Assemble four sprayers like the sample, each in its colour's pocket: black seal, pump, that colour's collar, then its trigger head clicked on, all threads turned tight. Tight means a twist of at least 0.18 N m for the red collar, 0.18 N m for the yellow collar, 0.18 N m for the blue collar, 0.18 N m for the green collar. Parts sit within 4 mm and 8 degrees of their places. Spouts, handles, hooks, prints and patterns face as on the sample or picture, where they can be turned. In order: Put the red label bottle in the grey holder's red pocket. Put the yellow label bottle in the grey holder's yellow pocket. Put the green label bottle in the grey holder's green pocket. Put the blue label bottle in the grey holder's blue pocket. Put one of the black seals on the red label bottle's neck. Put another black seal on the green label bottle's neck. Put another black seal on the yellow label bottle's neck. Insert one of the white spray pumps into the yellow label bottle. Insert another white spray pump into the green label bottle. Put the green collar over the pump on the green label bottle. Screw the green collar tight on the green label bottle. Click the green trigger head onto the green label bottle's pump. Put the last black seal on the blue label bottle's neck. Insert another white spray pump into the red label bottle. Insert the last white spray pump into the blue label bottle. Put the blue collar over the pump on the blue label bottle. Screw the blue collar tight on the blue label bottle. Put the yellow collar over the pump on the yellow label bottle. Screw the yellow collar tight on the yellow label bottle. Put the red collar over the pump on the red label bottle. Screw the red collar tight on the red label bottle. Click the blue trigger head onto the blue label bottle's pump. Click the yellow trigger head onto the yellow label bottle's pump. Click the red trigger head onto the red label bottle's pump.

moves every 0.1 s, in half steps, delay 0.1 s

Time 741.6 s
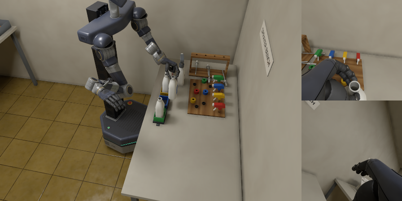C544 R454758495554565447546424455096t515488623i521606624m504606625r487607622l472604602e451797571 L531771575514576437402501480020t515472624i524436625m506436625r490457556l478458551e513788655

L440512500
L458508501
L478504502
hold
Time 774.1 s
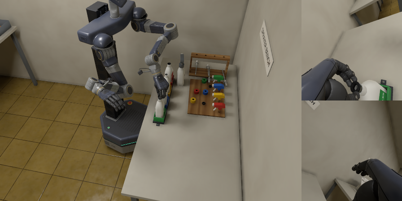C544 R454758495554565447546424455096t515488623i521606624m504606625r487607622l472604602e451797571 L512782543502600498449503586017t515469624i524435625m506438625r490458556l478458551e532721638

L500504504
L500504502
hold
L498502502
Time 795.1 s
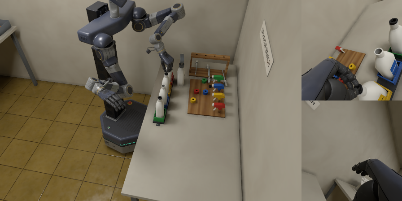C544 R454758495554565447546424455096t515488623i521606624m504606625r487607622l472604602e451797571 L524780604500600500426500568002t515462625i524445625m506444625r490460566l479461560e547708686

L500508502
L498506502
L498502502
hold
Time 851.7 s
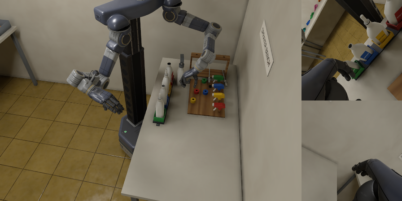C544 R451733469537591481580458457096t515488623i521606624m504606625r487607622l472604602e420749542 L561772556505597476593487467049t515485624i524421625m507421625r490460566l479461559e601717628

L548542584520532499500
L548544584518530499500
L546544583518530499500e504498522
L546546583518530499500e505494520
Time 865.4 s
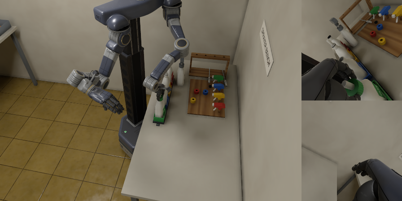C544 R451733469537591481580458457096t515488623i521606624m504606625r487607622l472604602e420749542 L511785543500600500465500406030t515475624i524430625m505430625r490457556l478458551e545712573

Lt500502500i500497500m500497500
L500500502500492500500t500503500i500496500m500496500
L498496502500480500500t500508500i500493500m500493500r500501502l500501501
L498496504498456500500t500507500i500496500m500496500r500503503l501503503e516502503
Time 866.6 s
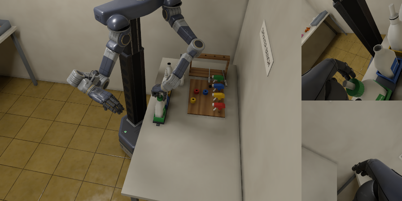C544 R451733469537591481580458457096t515488623i521606624m504606625r487607622l472604602e420749542 L511785543501600500581500441047t515484624i524422626m506422625r490460564l478461559e570722587

L500500504498400502500
L502500504498402500500e551522574
L500498506500404500500
L498500506500406502500e516538565
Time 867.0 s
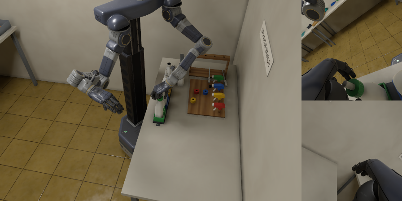C544 R451733469537591481580458457096t515488623i521606624m504606625r487607622l472604602e420749542 L512785543501600500599499513047t515484624i524422626m506422625r490460566l478461560e584728604

L498500504500410502500
L498498502500412500500e483550545
L498498502500410500500
L500498500500404500500
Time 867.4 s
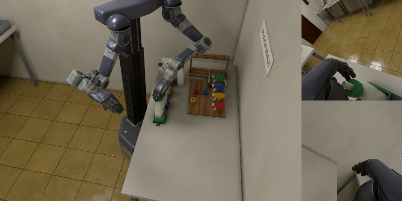C544 R451733469537591481580458457096t515488623i521606624m504606625r487607622l472604602e420749542 L511785543500600500568500573047t515484624i524422626m506422625r490460566l478461560e585737617

L502500500500402500500
L502500502500404498500e422556499
L502500504500418498500
L500502504500438498500
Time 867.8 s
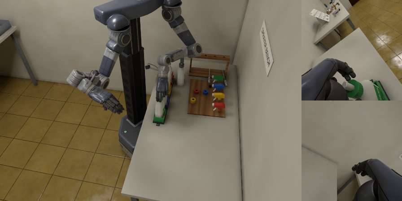C544 R451733469537591481580458457096t515488623i521606624m504606625r487607622l472604602e420749542 L511785543499600500503500600047t515484624i524422626m506422625r490460566l478461560e570751621

L502504502500466498500
hold
L502500504500498498500
hold
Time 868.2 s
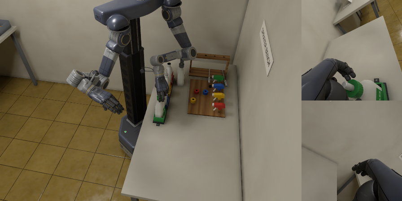C544 R451733469537591481580458457096t515488623i521606624m504606625r487607622l472604602e420749542 L511785543499600499473500596047t515484624i524422626m506422625r490460566l478461560e563754619

hold
Lt500496500i500505500m500504500
Lt500488500i500513500m500512500
Lt500488500i500514500m500512500
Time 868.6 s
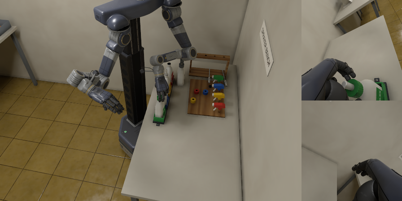C544 R451733469537591481580458457096t515488623i521606624m504606625r487607622l472604602e420749542 L511785543500600499473501596045t515484624i524423626m506423625r490460566l478461560e563754618

Lt500489500i500508499m500507500
Lt501494498i499504498m500503498
Lt502480494i498510497m500509496r500500498l501500498
Lt503468488i497516495m499515493r500500497
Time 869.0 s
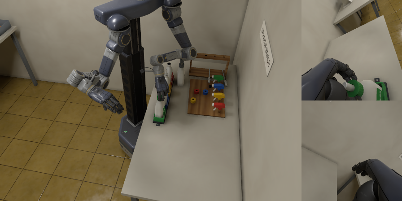C544 R451733469537591481580458457096t515488623i521606624m504606625r487607622l472604602e420749542 L511785543500600500473500596032t515478625i525432626m506430626r490460566l478461560e563754618

Lt504465487i497518494m499517493l501500497
L500498502500502500500t504465487i497519494m499518493r500500497
L500498502500514500500t503466487i497520494r500500497l500500498
L502498504500530500500l500500498e527490510
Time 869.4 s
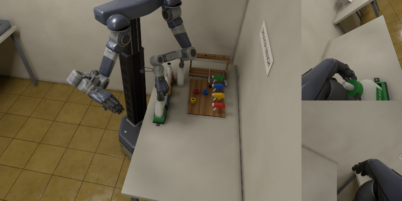C544 R451733469537591481580458457096t515488623i521606624m504606625r487607622l472604602e420749542 L511785543500600500474500597030t515476624i524432626m506430625r490460562l479461557e563754618

L502498504500560500500r500500497l500500498
L502500502500586500500e573458511
L502500502500596500500r500499497l500499498
L502500504502596500500
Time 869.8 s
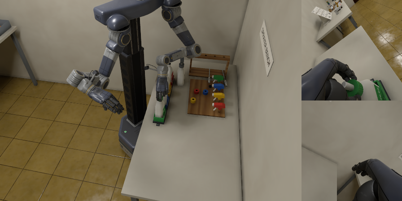C544 R451733469537591481580458457096t515488623i521606624m504606625r487607622l472604602e420749542 L511785543501600500517500599029t515476624i524432626m505431625r491460559l479461554e573749621

L502500502502592502500
L502500500500590502500r499499499l500499498
L502500500500588500500
L500500500500586500500
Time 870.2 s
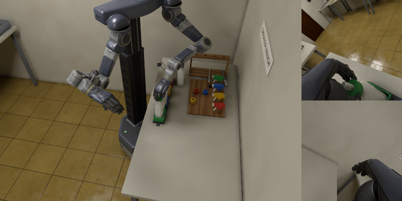C544 R451733469537591481580458457096t515488623i521606624m504606625r487607622l472604602e420749542 L511785543500600500577499564029t515476624i524432626m505431625r490459557l479459552e586734614

L500500500500590502500t502466487r500498499l500499499
L500500502500596502500
L500500502500600500500
L498500502500600500500e438468415
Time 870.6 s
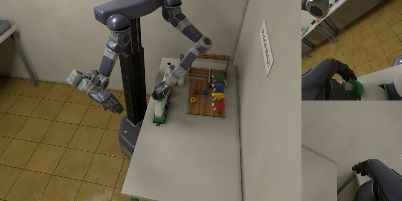C544 R451733469537591481580458457096t515488623i521606624m504606625r487607622l472604602e420749542 L512785543500600500600500501029t515476624i524432626m505431625r490457556l478458551e582728602

L498500502500600500500
L498500502500602500500
L498500502500602498500e411464432
L498500504500600498500
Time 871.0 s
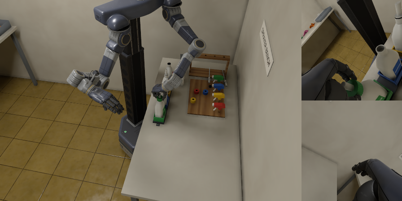C544 R451733469537591481580458457096t515488623i521606624m504606625r487607622l472604602e420749542 L512785543500600500579500439029t515476624i524432626m505431625r490457556l478458551e568721585

L498500504500600498500
L498500504500602498500e418472466
L498500504500594498500t501466487
L498500504500576500500
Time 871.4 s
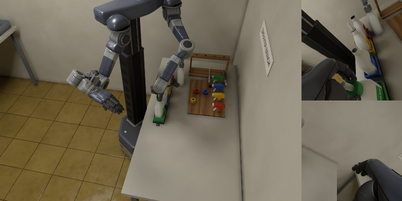C544 R451733469537591481580458457096t515488623i521606624m504606625r487607622l472604602e420749542 L511785543500600500505500400029t515476624i524432626m505431625r490457556l478458551e550715575

L500500504498552500500
L500500502498526498500
L500500502
hold
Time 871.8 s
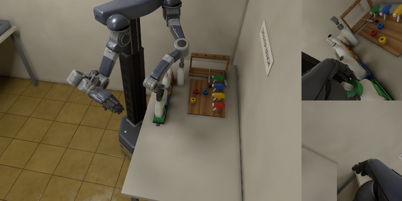C544 R451733469537591481580458457096t515488623i521606624m504606625r487607622l472604602e420749542 L511785543500600500465500406029t514476624i524432626m505430625r490457556l478458551e544713573

hold
hold
Lt501470490i498517495m500515495
L500502504t500487497i499507498m500507498
Lt500501500i500499500m500499500
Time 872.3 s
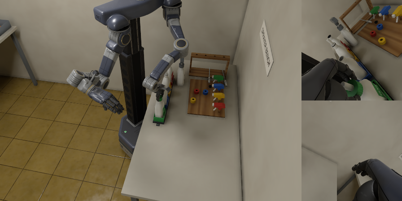C544 R451733469537591481580458457096t515488623i521606624m504606625r487607622l472604602e420749542 L511785543501600500465500406030t514476624i524432626m505430625r490457556l478458551e544713573

L500502502500498502500t500502500i500498500m500498500
L502500502500486502500t500502500i500497500m500497500e506494500
L502498502500470502500t500503500i499496500m500497500
L502498502500442500500t501508500i499490500m500492500r500502504l500502503
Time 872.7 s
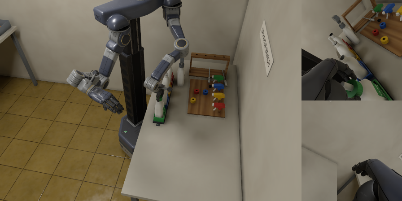C544 R451733469537591481580458457096t515488623i521606624m504606625r487607622l472604602e420749542 L511786543500600500472500404036t514479624i524429626m505427625r490457556l478458551e545712573

L502498504500418500500t501506500i500493500m501493500r500501503l500501503
L504498504500408500500t501503500m501497500r500502507l501502506e560522524
L502498504500406500500m501501500l500501504
L500498504500406500500r500500504l500500503e577526543
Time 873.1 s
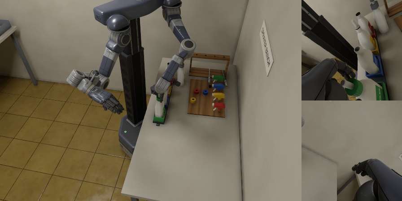C544 R451733469537591481580458457096t515488623i521606624m504606625r487607622l472604602e420749542 L511785543500600500533500406048t515485624i524422626m506421626r490459561l478460555e554716577

L500498504500406500500r500500502l500500502
L502500504500406502500r500500502e580530562
L502500504500404502500
L502498504500404500500i500501500r500500502l501500501
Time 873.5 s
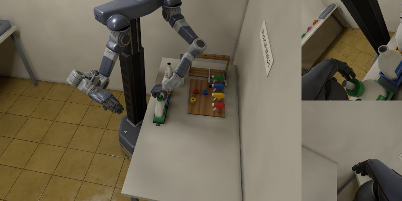C544 R451733469537591481580458457096t515488623i521606624m504606625r487607622l472604602e420749542 L511786543499600500587500451047t515485624i524422626m506422626r490459565l478460558e571722588

L500498504500406500500e555526572
L500500504500406500500
L500498502500408500500l500501501
L498498502500422502500
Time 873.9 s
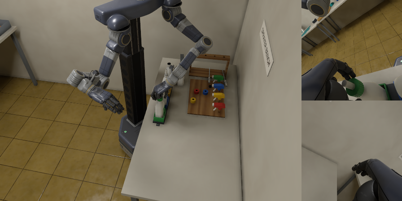C544 R451733469537591481580458457096t515488623i521606624m504606625r487607622l472604602e420749542 L512786543500600500598500522047t515485624i524422626m506422626r490459566l479460559e584728605

L498498504500442502500e514506529
L498498504500468500500
L500498502500488500500
hold
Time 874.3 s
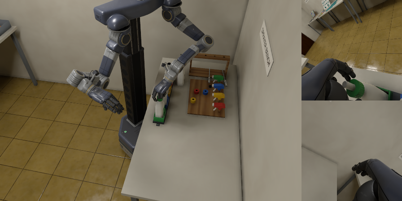C544 R451733469537591481580458457096t515488623i521606624m504606625r487607622l472604602e420749542 L511785543500600499584501555047t515485624i524422626m506422626r490459566l479461560e587730612

hold
Lt500496500i500506499m500505499
Lt500488500i500514499m500512499
Li500513500m500512500
Lt500489500i500505500m500509500
